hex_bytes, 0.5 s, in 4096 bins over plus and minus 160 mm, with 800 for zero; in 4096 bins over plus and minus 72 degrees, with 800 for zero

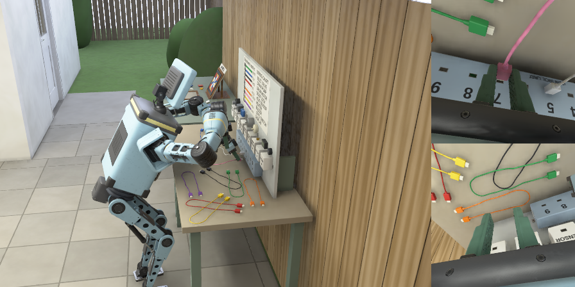R 60 908 2022, 21 98 1, -2 -1 100, 30. L 130 1085 2231, 51 85 11, -20 -1 98, 19. Base. Camera 1160, 0 41 91, 100 0 0

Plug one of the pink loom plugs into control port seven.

800800800800800800BAD7B677F8F181A803837FF8800800800
